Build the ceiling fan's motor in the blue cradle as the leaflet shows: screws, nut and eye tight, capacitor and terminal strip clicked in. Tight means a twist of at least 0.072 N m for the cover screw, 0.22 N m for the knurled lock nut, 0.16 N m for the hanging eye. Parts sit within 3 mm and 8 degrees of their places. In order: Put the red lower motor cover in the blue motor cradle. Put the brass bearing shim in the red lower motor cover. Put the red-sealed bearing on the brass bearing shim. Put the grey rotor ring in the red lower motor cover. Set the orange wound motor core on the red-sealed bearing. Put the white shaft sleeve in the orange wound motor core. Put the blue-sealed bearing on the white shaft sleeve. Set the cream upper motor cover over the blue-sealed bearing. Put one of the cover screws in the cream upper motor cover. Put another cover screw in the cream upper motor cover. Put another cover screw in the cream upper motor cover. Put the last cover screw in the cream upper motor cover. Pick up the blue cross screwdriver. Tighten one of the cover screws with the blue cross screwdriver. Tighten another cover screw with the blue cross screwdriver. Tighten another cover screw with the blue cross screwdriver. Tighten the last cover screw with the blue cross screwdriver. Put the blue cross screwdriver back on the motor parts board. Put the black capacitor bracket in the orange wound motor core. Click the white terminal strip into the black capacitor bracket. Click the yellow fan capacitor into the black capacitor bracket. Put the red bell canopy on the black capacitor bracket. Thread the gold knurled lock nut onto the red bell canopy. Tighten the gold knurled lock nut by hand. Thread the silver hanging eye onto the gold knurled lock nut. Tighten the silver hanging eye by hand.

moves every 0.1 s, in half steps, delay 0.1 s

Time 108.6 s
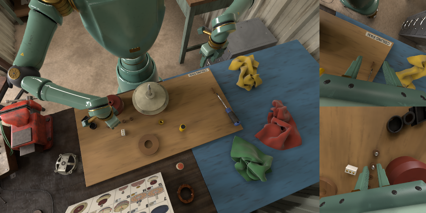C568 R443690310499600500431499572021e378622335 L560659376500600501588500548054e597609438

hold
R500512500
R500524500
R500520500
hold
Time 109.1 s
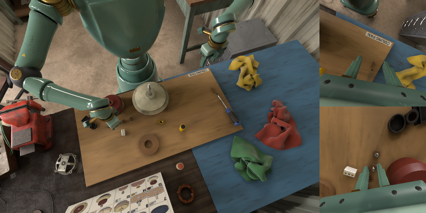C568 R444693309499600500431499572021e379624336 L560659376500600501588500548054e597609438

R500498500498500500500
hold
hold
R500500500500500500478
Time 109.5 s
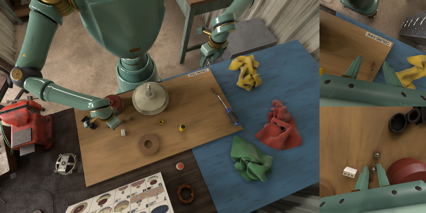C568 R444694309499600500431500572021e379624336 L560659376500600501588500548054e597609438

hold
hold
hold
R498494502
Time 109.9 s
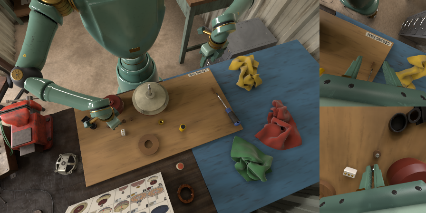C568 R444694309499600500431500572007e379624336 L560659376500600501588500548054e597609438

R498476502
R502452506500504500500
R515436526500520500500
R528430547500540500500
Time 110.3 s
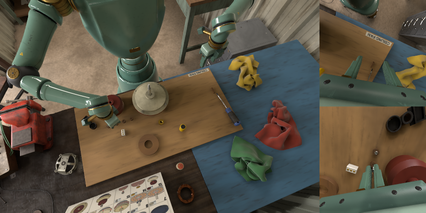C568 R444687310499600499433500574007e378622335 L560659376500600501588500548054e597609438

R540442569502558500500
R547460584502570500500
R553468592502576500500
R553470592502576500500
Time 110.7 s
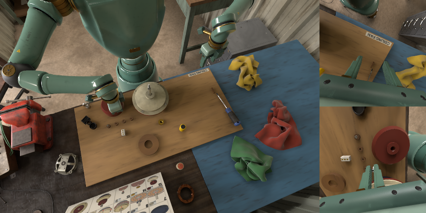C568 R455675327500600499477501597007e384613331 L560659376500600501588499548054e597609438

R553470594502576500500
R551474592502574500500
R547492582502568500500
R538514569502558500500e560504494
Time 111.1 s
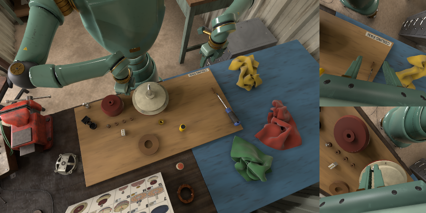C568 R465670343500600499524501597007e394608328 L560659376500600501588499548054e597609438

R523532543502536500500
R509538518
R502526504
R500510500
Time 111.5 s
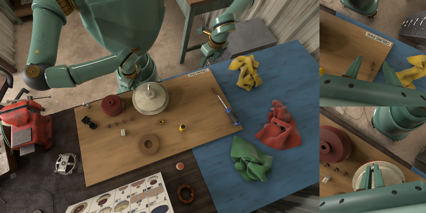C568 R469677351499600501544500590007e402612327 L560659376500600501588499548054e597610438

hold
hold
R498500502498500500500
R498504502492500502500
R498506502488500506500
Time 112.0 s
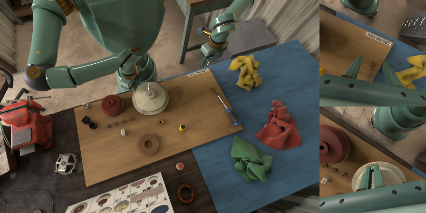C568 R469677351500600500544500590007e402612327 L560659376500600501588500548054e597609438

R500504500490500506500
R500502500494500502500
R500504500
R498506502
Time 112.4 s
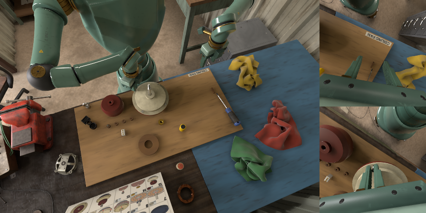C568 R469678351496600494544507589007e406611327 L560659376500600501588500548054e597609438

R500508502
R500508502
R500508500
R498508500
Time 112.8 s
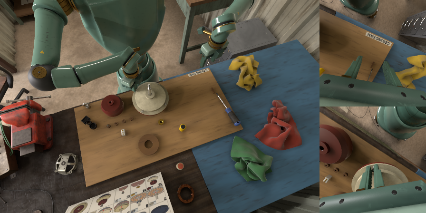C568 R469680351497600493544508589007e406612327 L560659376500600501588500548054e597609438

R498508500
R500508500
R500508502
R500508502
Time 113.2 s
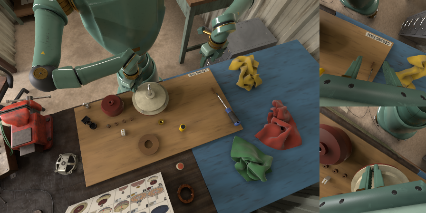C568 R469682351497600493544508589007e406614328 L560659376500600501588500548054e597609438

R500506502
hold
R500498502
hold
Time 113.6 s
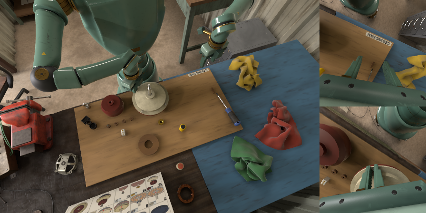C568 R469683351496600493544508589007e406615328 L560659376500600501588500548054e597609438

hold
hold
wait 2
R500498502500500500515
R500498502500500500512
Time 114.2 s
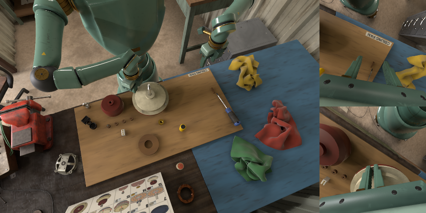C568 R469683351496600493544508589007e406615328 L560659376500600501588500548054e597609438

hold
R500500500
R500492500
R500470500
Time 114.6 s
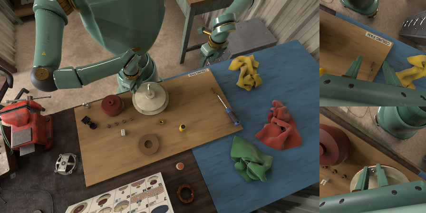C568 R469683351496600493544508589019e406614328 L560659376500600501588500548054e597609438

R494450494
R479444475502504500500
R462454453504506500504
R448480434504508498500
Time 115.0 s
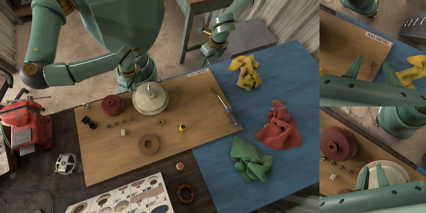C568 R467673348497600494546507589019e403608327 L560659376500600501588500548054e597609438

R437502420504508498500
R433510416504510498497
R433510418502510498500
R435510416502510498500
